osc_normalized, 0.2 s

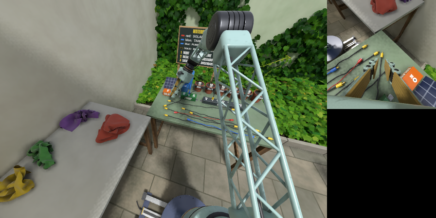R 848 404 131, -33 37 -87, 74 67 1, 26. Base. Camera 56 235 782, 65 22 -73, 31 -95 0

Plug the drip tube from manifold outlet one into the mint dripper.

[-0.063, 0.071, -0.136, 0.044, 0.044, -0.014, 0.71, 0.000, 0.000, 0.000]
